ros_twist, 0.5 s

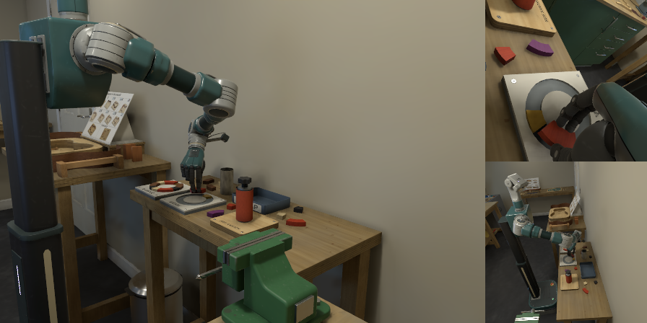R 433 -52 44, -2 -3 -100, -81 -58 3, 21, tips 16 28 124, 24 63 125, 6 65 125, -10 43 56, -22 42 51. Camera -436 -1062 432, 72 66 -22, 68 -74 1

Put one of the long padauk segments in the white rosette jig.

twist: {linear: {x: 0.004, y: -0.003, z: -0.024}, angular: {x: 0.00, y: -0.01, z: -0.10}}
gripper: {position: 0.006}
thumb: {thumb_x: 0.000, thumb_y: 0.000, thumb_z: 0.000}
index: {index_x: 0.000, index_y: 0.000, index_z: 0.000}
middle: {middle_x: 0.000, middle_y: 0.000, middle_z: 0.000}
ring: {ring_x: 0.000, ring_y: 0.000, ring_z: 0.000}
little: {little_x: 0.000, little_y: 0.000, little_z: 0.000}
